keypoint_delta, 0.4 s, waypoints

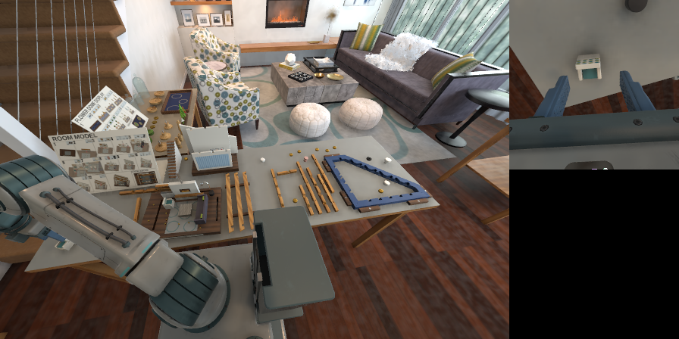R -766 655 232, 0 100 0, 100 0 -9, 62. Base. Head -97 49. Camera 740, 0 75 66, 100 0 0

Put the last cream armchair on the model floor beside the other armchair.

R491502496499499500499500500 B500500500 E500500
